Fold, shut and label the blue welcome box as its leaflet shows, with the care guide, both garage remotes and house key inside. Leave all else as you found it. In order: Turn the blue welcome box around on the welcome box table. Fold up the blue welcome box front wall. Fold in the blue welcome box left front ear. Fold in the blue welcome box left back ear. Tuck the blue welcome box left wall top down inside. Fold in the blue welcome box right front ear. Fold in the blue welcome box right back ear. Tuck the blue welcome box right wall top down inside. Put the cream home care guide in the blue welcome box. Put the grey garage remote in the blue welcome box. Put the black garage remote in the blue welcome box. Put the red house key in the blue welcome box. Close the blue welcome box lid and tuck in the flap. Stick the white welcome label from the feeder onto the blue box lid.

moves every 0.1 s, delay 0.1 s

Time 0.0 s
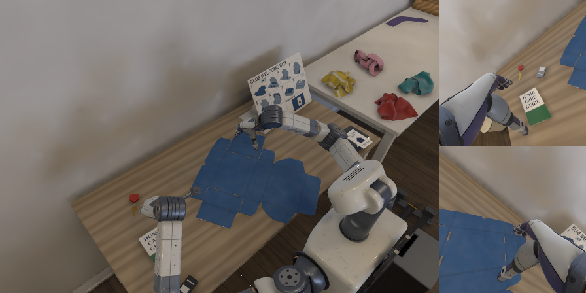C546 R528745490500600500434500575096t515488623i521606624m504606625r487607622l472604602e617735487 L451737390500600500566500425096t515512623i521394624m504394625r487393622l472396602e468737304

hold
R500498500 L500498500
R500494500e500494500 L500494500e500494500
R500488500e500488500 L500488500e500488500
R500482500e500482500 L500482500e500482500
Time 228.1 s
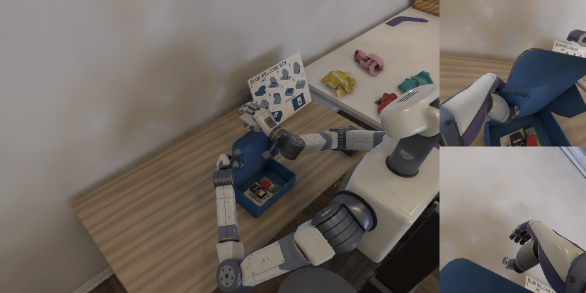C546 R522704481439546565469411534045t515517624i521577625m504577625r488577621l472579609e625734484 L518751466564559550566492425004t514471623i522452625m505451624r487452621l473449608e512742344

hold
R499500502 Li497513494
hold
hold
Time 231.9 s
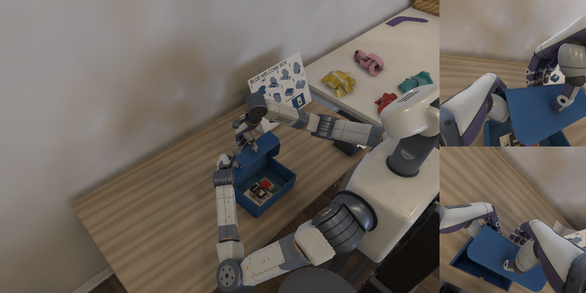C546 R528737470533588465440548564048t514514624i521577625m504577625r488577621l472579609e603716482 L519751466564559549566491425005t513472624i520453624m504452624r488452621l473449608e512742344

Rt503506500
Rt503507500
Lt501485496i500507498m501503499r500503499
Rt504507500 Lt499500500i500499500m500501500r500501500
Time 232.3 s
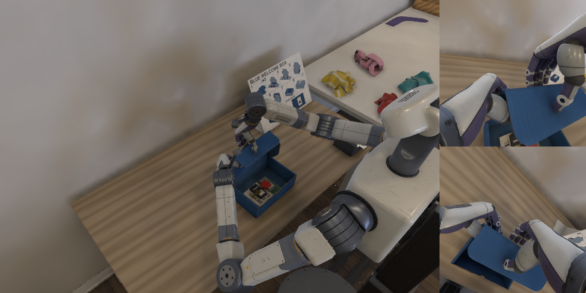C546 R529737470533588465440548564047t514515624i521577625m504577625r488577621l472579609e603715481 L519751466564559549566491425005t513472624i520453625m504452624r488452621l473449608e512742344

Lt500502500i500498501m500498500r500498500l500498500
Rt504507500 Lt500504500i500493502m499496500r500496500l500495500
Lt500508499i500485500m500487500r500483500l499485500
Lt501520499i500464499m500474501r500472501l499478501
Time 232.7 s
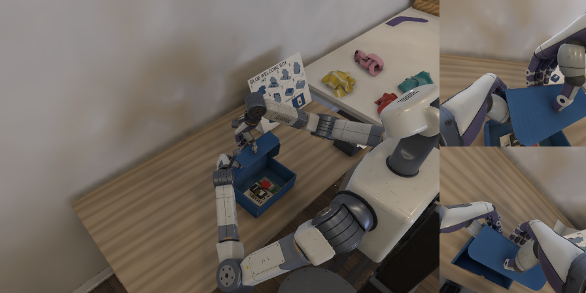C546 R529737470533588465440548564045t515516625i521577625m504577625r488577621l472579609e603716482 L518751466564559549566491425012t513476624i520450626m503449624r488449621l473446608e512742344

Rt504506499 Lt503529499i500465499m500464501r500469501l499472502
Rt504506499 Lt504537496i500465499m500465500r500468500l500472499
Lt504530495i501482500l500479496
Lt503518495i501490500m501489500r500487499l501487495
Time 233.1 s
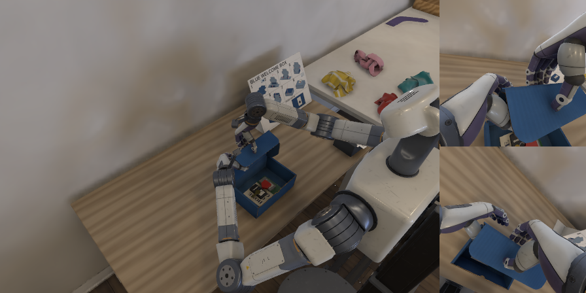C546 R529737470533588465440548564044t515518624i521577625m504577625r488577621l472579609e603716482 L518751466564559549566491425088t516512622i520408625m503409625r488410622l471411609e512742344

L499500498501500500500t500497501
L498500494501499501500t498489504
Rt504504500 L497500489502499502500t499488505
L497500487502498502500t498490504
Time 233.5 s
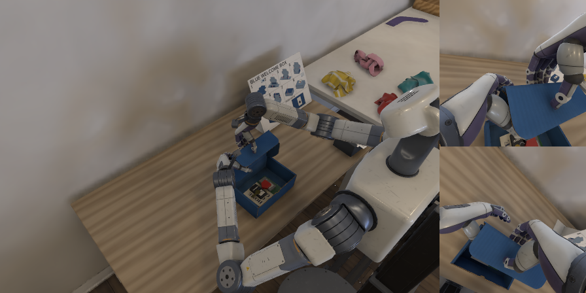C546 R529737470533588465440548564043t515518624i521577625m504577625r488577621l472579609e603716482 L518751465563559551566493426096t516515622i521402625m504403626r488402621l473406607e512742341

L496501485502499501500t499492502
Rt504503500 L492500483502499501500
L487500480t499499500
Rt503503500 L482499477t500502500
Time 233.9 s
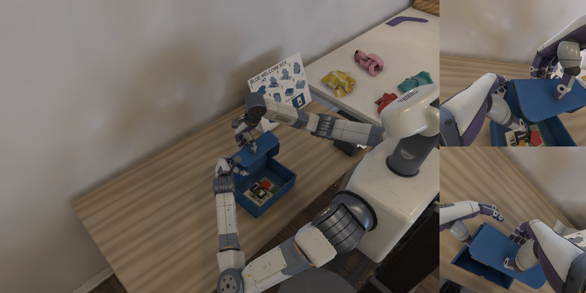C546 R529737470533588465440548564044t516518624i521577625m504577625r488577621l472579609e603716481 L516751458561559553568496427088t515506624i521402625m504403626r488402621l473405607e512740332

L479502479501503501500t500501500
L480508483502508504500t500497500
L483514489504513506500t500496500
L490518495505516507500
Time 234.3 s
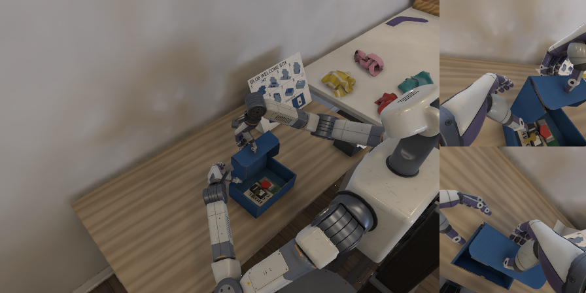C546 R529737470533588465440548564044t516517624i521577625m504577625r488577621l472579609e603716481 L508753450563560550562500422088t515505625i521402625m504403626r488402621l473405607e509735326

Rt502503500 L495521500506517507500
L498523501506518508500
R501503498 L498522501506518508500
R504505494501500502500e507504504 L497522501506518508500
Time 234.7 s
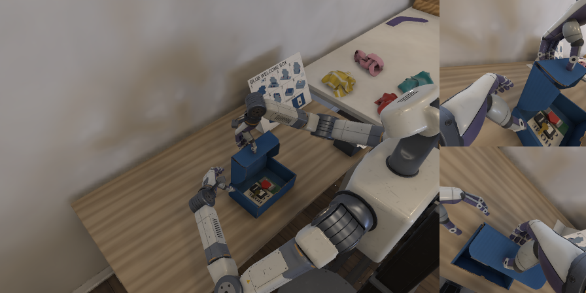C546 R529737470533588465440548564045t516517625i521577625m504577625r488577621l472579609e603716481 L506762449567563539540513409086t515504624i521402625m504403626r488402621l473405607e511740332

R510507488504501504500e514506509 L497522502506518508500
R516510482507501506500e521506514 L498523502506517508500
R519512478510500509500t502504499e524503517 L501523502506517508500
R519512478512500512500e525498519 L505526503505516508500
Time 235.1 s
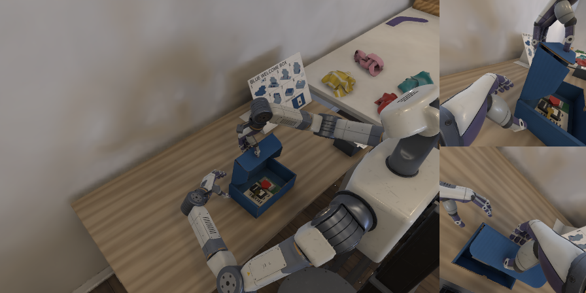C546 R533740465528592471438540567045t515517625i521577625m504577625r488577621l472579609e610717487 L505771449569567527514524404086t515504624i521402625m504403626r488402621l473405607e513743343

R518513480514500514500e523494518 L510527505504513506500
R517515482515500514500e519499512 L516525507
R516517482515500514500e515507505 L517518505
R515518482515500514500 L513510501500500501500
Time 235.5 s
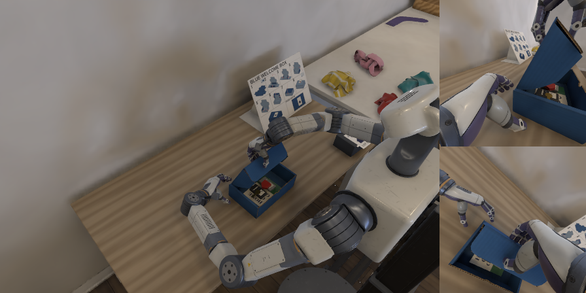C546 R540745458509599490433513573045t515517624i521577625m504577625r488577621l472579609e618716492 L510782451568571521498530404086t515504624i521402625m504403626r488402621l473405607e515746349

R514519484515500514500t502504501 L506503499
R513520485515500515500 L501501500500500500500
R512521486515499515500 L499501500
R511521487515499514500i499500501m500499500
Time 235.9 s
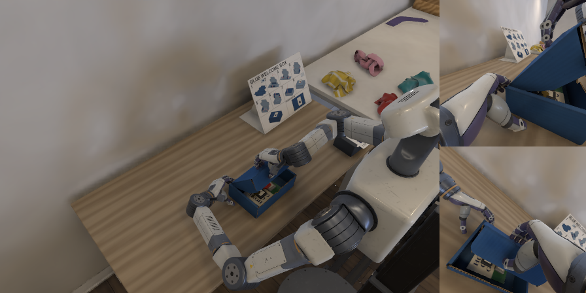C546 R545753452489599512433484572046t516516625i521577625m504577625r488577621l472579609e622722490 L513783451567571521498530405086t515504624i521402625m504403626r488402621l473405607e516747348

R509517490512500511500t501506500e505517492
R504509494506500507500 Li500501500
hold
Rt500505499i500498499
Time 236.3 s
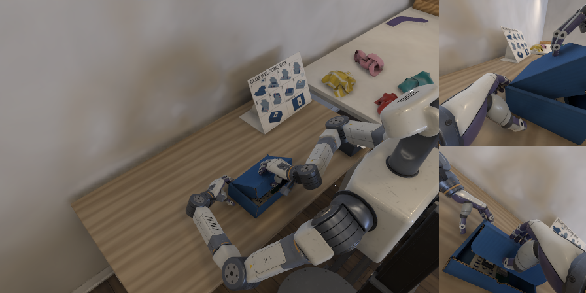C546 R548758449477594525436466569046t516516625i520578626m504578626r488577621l472579609e623726488 L513783451567571521498530405087t515504624i521402625m504403626r488402621l473405607e516746348

Rm500498499
R500502500501500501500
R502509497505500505500i500498500
R505517494511500510500t500506499
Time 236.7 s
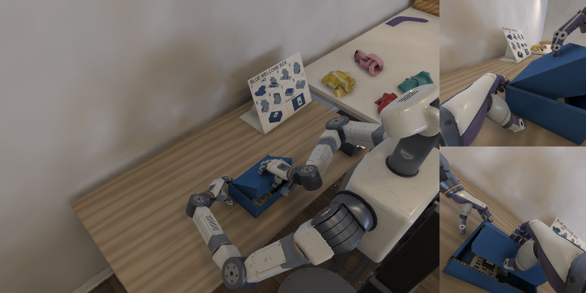C546 R548759449475593528437463568046t515516625i521577625m504577625r488577621l472579609e623727488 L513783451567571521498530405087t515504624i521402625m504403626r488402621l473405607e516746348

R506522493514499513500i501498500 Li500502500
R506520492512499512500e506518489
R507511491504499505500e510518490 Li501502501
R509501490495500497500i500497500e509513494 Li501502501
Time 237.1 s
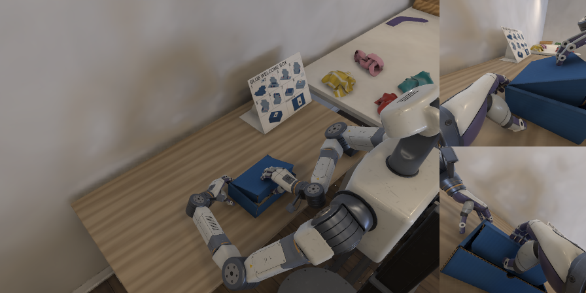C546 R550766447463584540443446561047t515517624i521579625m504579625r488577621l472579609e625734483 L513783451567571521498530405086t515504624i521402625m504403626r488402621l473405607e516746348

R509499490489500491500m501496500
R507504491488500489500t500504500i499497500m500498500r499496500l500496500
R505510494492500493500t500503500
R504514496t499495501i500501500r500501500l500501500 Li500499500
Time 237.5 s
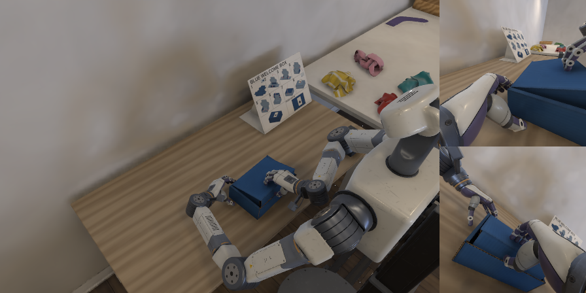C546 R553767443474592528437462568040t516522624i521576626m504578625r487575621l472576609e627737482 L513783451567571521498530405086t515504624i521404626m504403626r488402621l473405607e516747348

R503515498
R502513498m500498500r500503500
R501511499t500498500e501501499
R500510499m500497500
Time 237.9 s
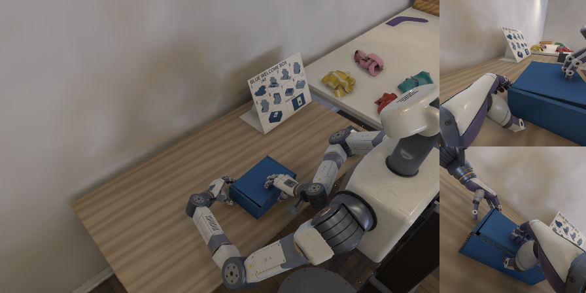C546 R554773442474593528437462568046t515517625i521577626m504578626r487577621l472579609e629739481 L513783451567571521498530405086t515504624i521403626m504403626r488402621l473405607e516747348

R500506500
hold
hold
R500502500m500497499
R500503500
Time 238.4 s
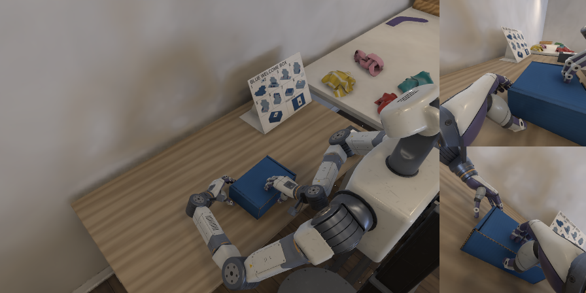C546 R554774442474593528437462568045t515517625i521577626m504577626r487577621l472579609e629739481 L513783451567571521498530405086t515504624i521403626m504403626r488402621l473405607e516746348

R500504500
R500504500
hold
hold
